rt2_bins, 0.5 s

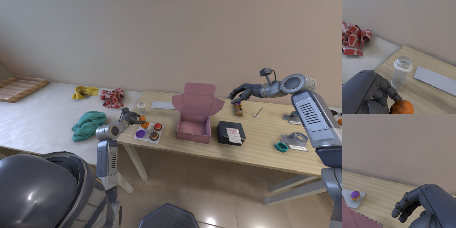R 664 -133 215, -8 57 -82, 99 13 0, 26, tips 15 26 124, 23 67 125, 6 67 125, -10 40 66, -21 39 59. L 501 337 75, 59 -49 -64, -64 -77 0, 21, tips 15 -22 124, 15 -71 125, 6 -45 65, -10 -42 58, -22 -41 53. Base. Camera 111 25 578, 68 22 -70, 31 -95 0

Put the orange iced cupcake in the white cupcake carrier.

0 128 128 128 128 128 128 186 128 128 128 128 128 128 128 128 128 128 128 128 128 128 128 133 124 99 128 128 126 239 127 128 129 128 128 128 128 128 128 128 128 128 128 128 128 128 128 128
